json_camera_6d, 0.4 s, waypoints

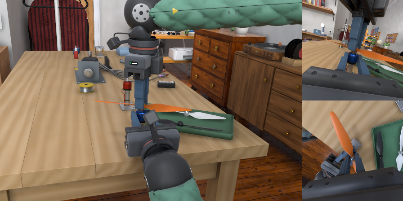R -24 5 681, -4 94 34, 31 -31 90, 16. L -23 39 690, -26 -48 84, 96 -5 27, 28. Camera 341, 4 -94 -33
{"right": {"position": [-0.024, 0.005, 0.681], "rotation": [-0.950, -0.144, 0.278, 0.310, -0.306, 0.900], "gripper": 0.016}, "left": {"position": [-0.023, 0.039, 0.690], "rotation": [0.085, -0.873, -0.480, 0.962, -0.054, 0.269], "gripper": 0.028}}

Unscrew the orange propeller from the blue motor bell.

{"right": {"position": [-0.023, 0.003, 0.679], "rotation": [-0.951, -0.144, 0.274, 0.306, -0.306, 0.901], "gripper": 0.029}, "left": {"position": [-0.025, 0.038, 0.690], "rotation": [0.090, -0.873, -0.479, 0.961, -0.051, 0.273], "gripper": 0.000}}
